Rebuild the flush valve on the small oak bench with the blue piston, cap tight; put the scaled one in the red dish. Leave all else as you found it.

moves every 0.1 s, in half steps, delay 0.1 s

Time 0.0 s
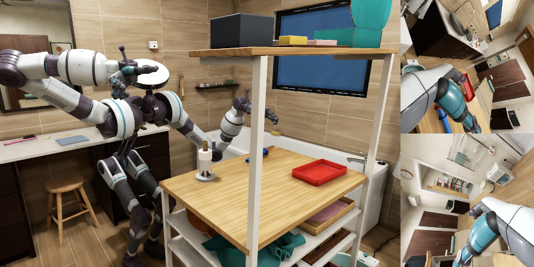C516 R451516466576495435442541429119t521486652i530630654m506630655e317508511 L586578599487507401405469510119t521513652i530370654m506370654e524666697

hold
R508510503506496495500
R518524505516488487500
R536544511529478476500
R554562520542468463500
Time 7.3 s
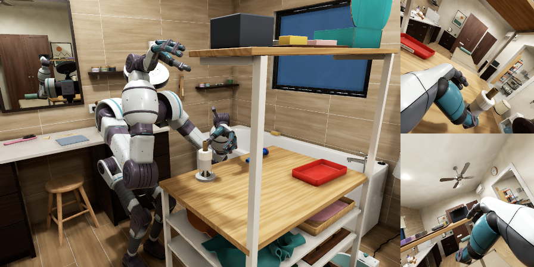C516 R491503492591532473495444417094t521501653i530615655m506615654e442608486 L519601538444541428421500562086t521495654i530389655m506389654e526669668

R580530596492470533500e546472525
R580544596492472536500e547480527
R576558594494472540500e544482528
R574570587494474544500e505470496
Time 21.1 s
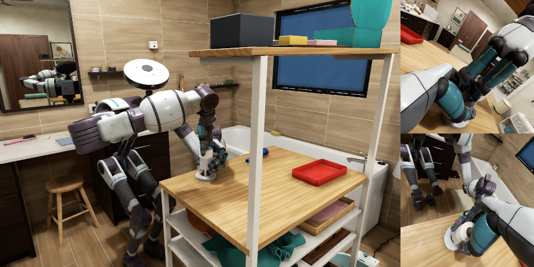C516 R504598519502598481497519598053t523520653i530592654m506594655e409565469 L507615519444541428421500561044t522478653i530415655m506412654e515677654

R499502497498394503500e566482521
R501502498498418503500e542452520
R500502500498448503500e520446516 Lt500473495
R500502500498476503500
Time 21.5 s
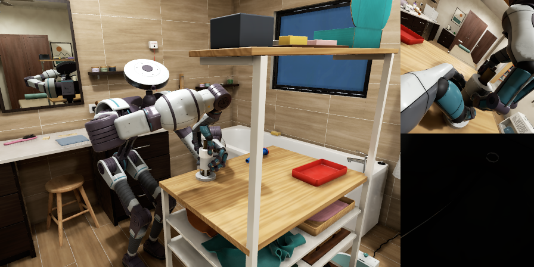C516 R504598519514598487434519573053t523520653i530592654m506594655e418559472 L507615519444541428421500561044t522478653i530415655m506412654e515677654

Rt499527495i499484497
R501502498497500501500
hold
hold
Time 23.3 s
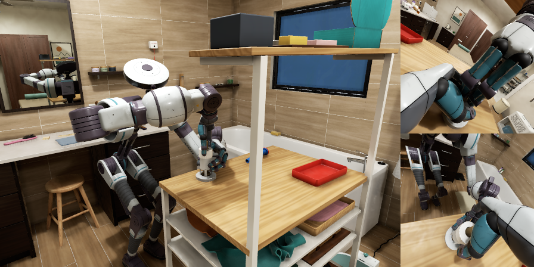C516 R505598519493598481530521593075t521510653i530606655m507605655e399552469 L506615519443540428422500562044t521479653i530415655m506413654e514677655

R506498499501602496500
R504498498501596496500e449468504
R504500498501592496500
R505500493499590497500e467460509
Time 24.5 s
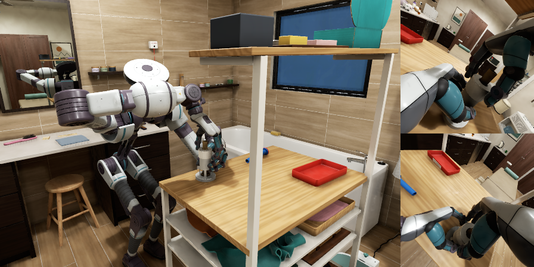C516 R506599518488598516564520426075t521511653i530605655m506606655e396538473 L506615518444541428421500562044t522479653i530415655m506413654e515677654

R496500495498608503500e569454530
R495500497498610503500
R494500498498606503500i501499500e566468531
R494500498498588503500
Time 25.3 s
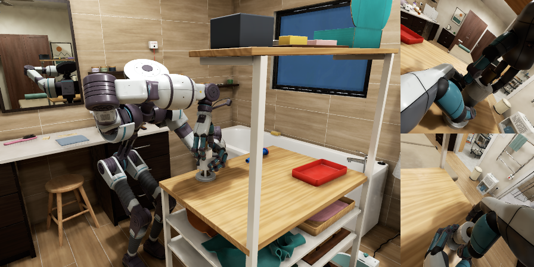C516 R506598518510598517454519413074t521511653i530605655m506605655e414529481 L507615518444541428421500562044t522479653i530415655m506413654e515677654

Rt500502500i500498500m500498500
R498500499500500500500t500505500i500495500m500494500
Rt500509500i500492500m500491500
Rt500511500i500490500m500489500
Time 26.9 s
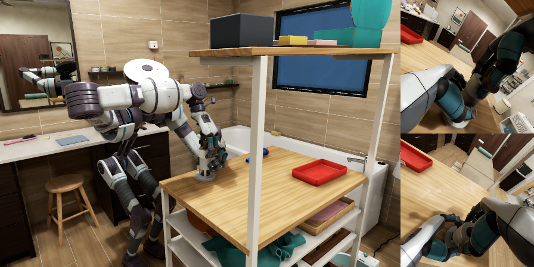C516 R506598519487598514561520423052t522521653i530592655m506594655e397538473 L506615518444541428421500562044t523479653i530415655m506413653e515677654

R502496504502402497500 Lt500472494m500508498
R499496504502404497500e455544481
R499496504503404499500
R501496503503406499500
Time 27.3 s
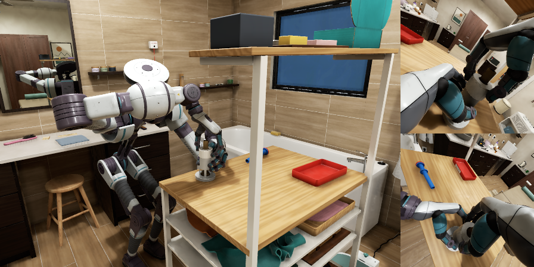C516 R506598519480598502596520482052t522521653i530592655m506594655e389546469 L506615518444541428421500562044t523479653i530415655m506413654e515677654

R501498503503408499500e495540489
R499496502503408499500
R496496502503406499500e519536494
R496498502503404502500
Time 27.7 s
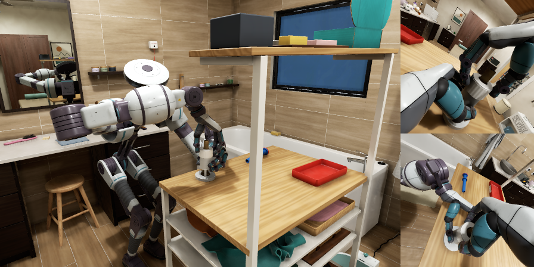C516 R505598520484598490586519548052t523521653i530592655m506594655e391554467 L507615518444541428421500561044t523478653i530415655m506413654e515677654

R497496501503402502500e544528499
R497496501502400501500 Lt499473494
R496494499501394503500e567520505
R496494499501386503500t499526495i499484497
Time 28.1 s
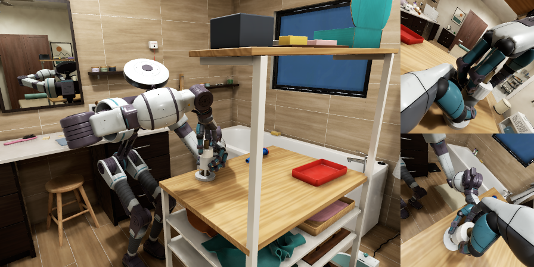C516 R504597519495598481530519593052t523521653i530592655m506594655e401560468 L507615518444541428421500562044t523478653i530415655m506413654e515677654

R497494498501382503500e579510516
R496492495498380503500
R498492496498392503500e573498521
R499496497498416503500e548468518
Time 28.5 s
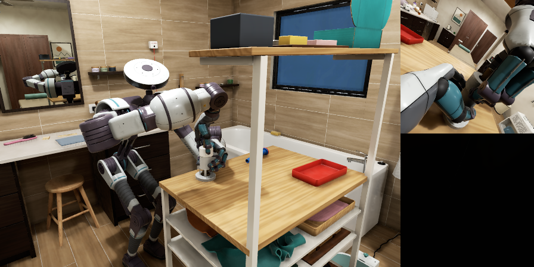C516 R504596519511598484450519584052t521521653i530592655m506594655e416563471 L506615518444541428421500562044t522478653i530415655m506413654e514677654

R498498499498444503500e523452516
R498498499498474503500
hold
hold
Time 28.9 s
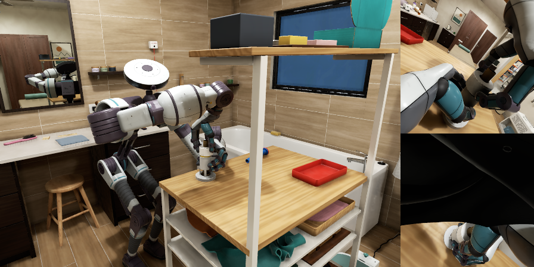C516 R504596519514598487430519569052t521521653i530592655m506594655e419557473 L506615519444541428421500562044t521478653i530415655m506413654e515677654

R500500500
R499486502e495474504
R499460502500504500500e489444509
R501432503500522500500e488440511
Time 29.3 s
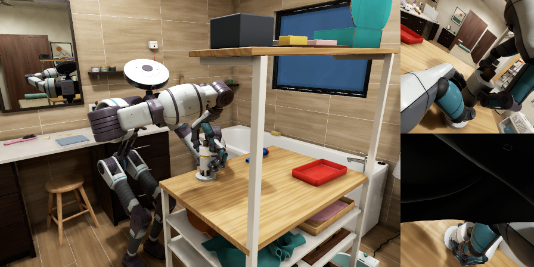C516 R504593518513598486431519570052t521521653i530592655m506594655e418551474 L507615518444541428421500562044t521478653i530415655m506413654e515677654

R501414503500550500500e475446507
R502414494500572500500e463458501
R498434474501584498500e450478492
R496464453501594498500t502526495m500488496e431494484
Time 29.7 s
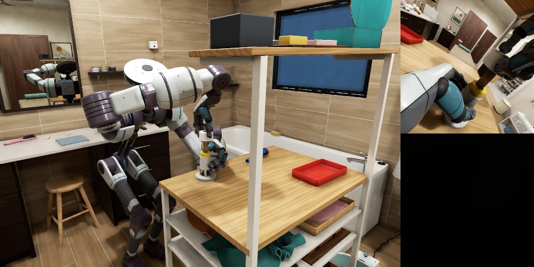C516 R504576517505598481470519594052t521521653i530592655m506594655e411542474 L507615519444541428421500562044t521478653i530415655m506413654e514677654

R492498434501602498500e414502480
R492528427501608498500e403510479
R493548429499610497500e403514482
R495562436499610497500e405516486
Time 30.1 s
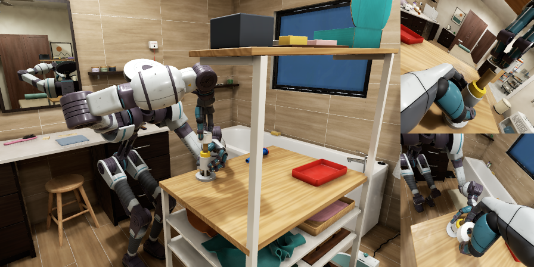C516 R502580503490598483545520587052t521521653i530592655m505594655e393543470 L506615518444541428421500562044t521478653i530415655m506413654e515677654

R497572444499610497500e409512491
R496580453499606497500e421512494
R497588462498600496500e436510497
R498596467498586496500e453514497
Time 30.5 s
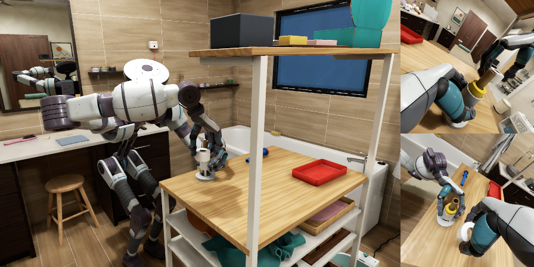C516 R501596493480598495593521530052t521521653i530592655m505594655e378545469 L506615518444541428421500562044t521478653i530415655m506413654e515677654

R497606476498556496500e475524495
R497608483498528496500e486530493
R497592491
R498568496
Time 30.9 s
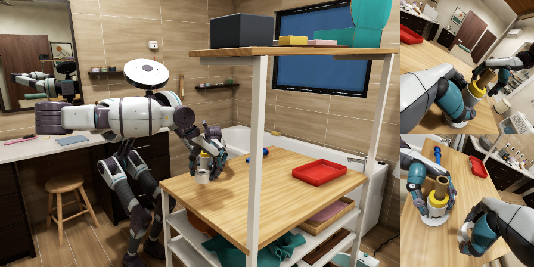C516 R501617489481598500598519503052t521521653i530592655m505594655e374550468 L506615518444541428421500562044t521478653i530415655m506413654e515677654

R499546502
R502528501
R500514500
hold
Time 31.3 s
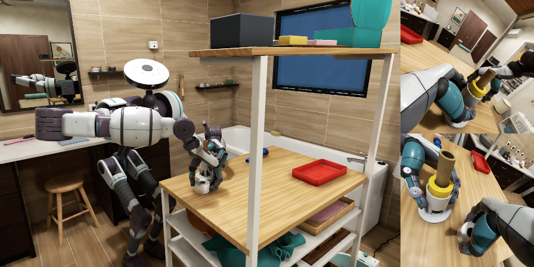C516 R501624489481598499598519503052t521521653i530592655m505594655e375553467 L506615518444541428421500562044t521478653i530415655m506413654e515677654

hold
Rt503523496i499485497m501490497
Rt501511499i500493499m500495499
Rt499500500i501500500m500500501
Rt499500500i500501500m500501500
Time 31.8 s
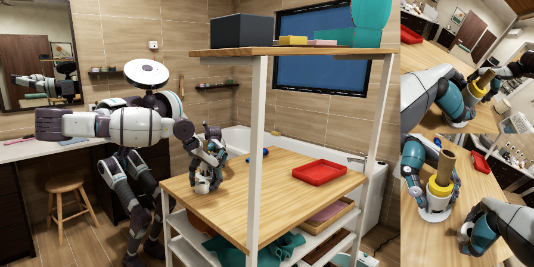C516 R501624489481598499598519504053t522520653i530592655m505594655e374553467 L506615518444541428421500562044t521478653i530415655m506413654e515677654

Rt499500500m500501500
R500498500t500500499i499501500m500501500
R500476500t500499500i500502500m500502500
R500450500t500496500i500507500m500506500e501478506
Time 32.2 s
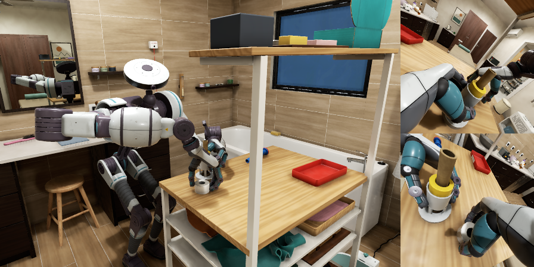C516 R501623489481598499598519504057t521518653i530594655m505596655e374553467 L506615518444541428421500562044t521478653i530415655m506413654e515677654

R501418503501500498500t500494500i500509500m500507499
R501400506501500496500t500496500i500507500m500505500e495488504 Lt502473494m501509497
R499390512500500493500i500503500e493494503
R499390519501500491500t501500500e490500500
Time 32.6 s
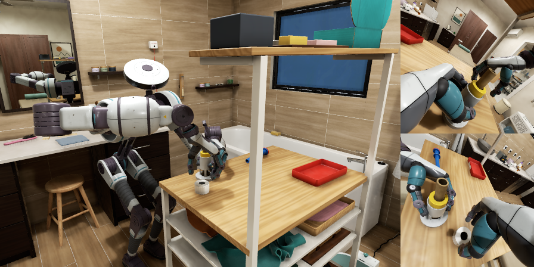C516 R501605490484599499599516504070t521513653i530603655m505603655e372550468 L506615519444541428421500562044t521478653i530415655m507413654e515677654

R502390533501500488500m501499500e498490503
R504396547501500488500e506492502
R508410566501500488500e512492501
R510430580501500488500
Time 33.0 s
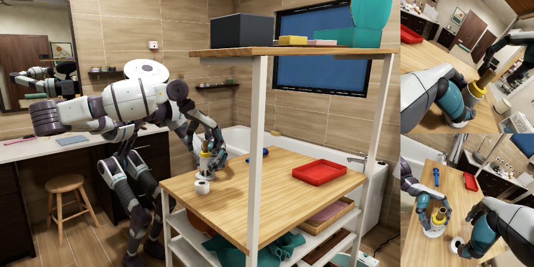C516 R502582498493600499600507504069t522513653i530603655m506602655e373548468 L506615518444541428421500562044t521478653i530415655m507413654e515677654

R512466588500500490500
R513498587501500491500
R508526562
R505534532
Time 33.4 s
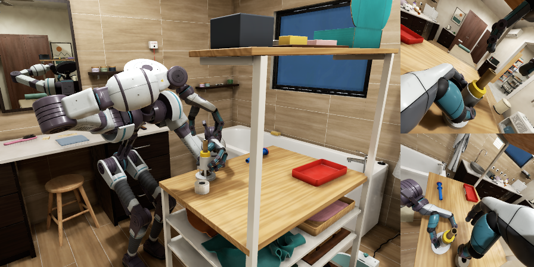C516 R505576516499600499600501503069t522513653i530603655m506602655e377546469 L506615519444541428421500562044t522478653i530415655m507413654e515677654

R501526513501500498500e500502500
hold
hold
Lt503472495
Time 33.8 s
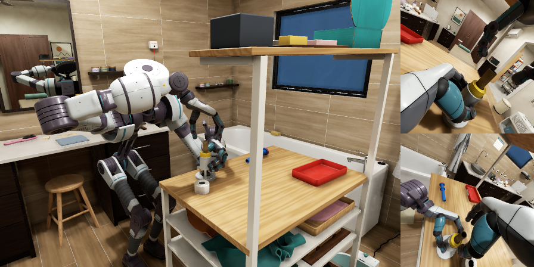C516 R505580519500600500600500503069t522513653i530603655m506602655e377546469 L506615518444541428421500562044t522478653i530415655m507413654e515677654

R500506500t500502501i500499500m500498500 Lt502479496i499514496m500507498
R499526502t500506501i500495500m500495500 Lt501493499i500505499m500502499
R498548503t500505500m500495500 Lt499500500i500499500m500499500
R498566503t500504500i500495500m500494500 Lt500501500
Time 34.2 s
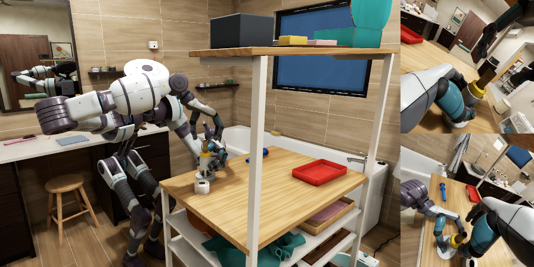C516 R505584519500600500600500503063t522516654i530600655m506599655e377549468 L506615518444541428421500562046t522480653i530415655m507412654e515677654

R498572503t500503500i500495500m500494500e495526494 Li500499500m500499500
R499564502t500504500i500495500m500494500e496522495 Lt500501500m500499500
R500546500i500494500m500494500e498518496 Lt500502500i500497500m500497500
R500524500t500504500i500494500m500494500e498506499 Lt500505500i500491500m500493501
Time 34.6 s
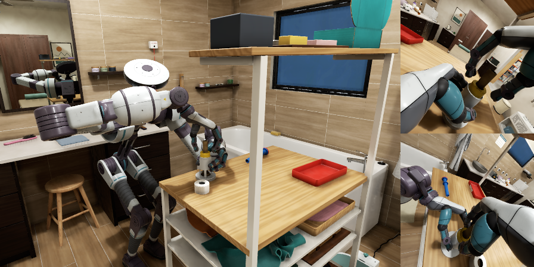C516 R505598520500600500600500503052t522521654i530594655m506592655e376554467 L506615518444541428421500562050t522481653i530413655m507410654e515677654

R500508500t499504500i500494500m500494500e500502500 Lt500505500i500488500m500492501
Rt499504500i500494500m500494500 Lt500502500i500491500
Rt500505500i500494500m500494500 Lt500499500i500496500m499497500
Rt500505500i500494500m500499500 Lt500497500
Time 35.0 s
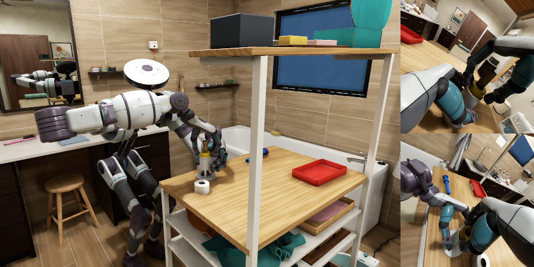C516 R505600519500600500600500503041t521525654i530586655m506585655e376554467 L506615518444541428421500562063t521486653i530401655m507403655e514677654

Rt500501500i500494500
Ri500494500 Lm500499500
Rt500507499i500497499m500496499
Rt501513497i500495498m500495498
